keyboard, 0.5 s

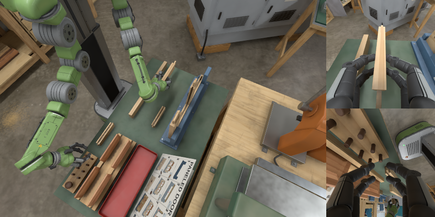R -400 897 159, 41 87 29, -57 0 82, 26, tips 19 -21 147, 18 21 146, -18 21 147, -18 -21 147. L 19 884 616, 34 58 74, 90 2 -43, 15, tips 18 15 145, 18 -16 145, -18 -15 145, -18 15 145. Base. Camera 972, 1 91 42, 100 -1 0

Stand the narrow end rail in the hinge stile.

L> d9 r8 k2 j2 x15
